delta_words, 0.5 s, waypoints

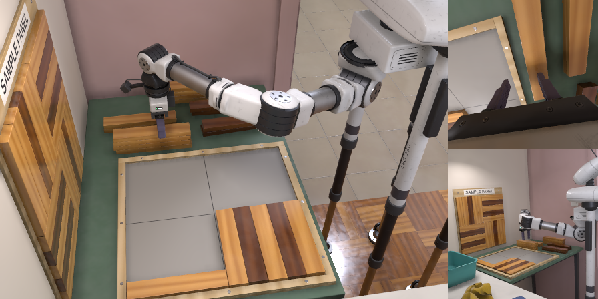R -181 875 1080, 0 100 0, -16 0 99, 57. Base. Camera 977, 0 67 75, 100 0 0

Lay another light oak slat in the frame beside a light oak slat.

R left 7 down 7 away 33 tipaway 0 B500500500
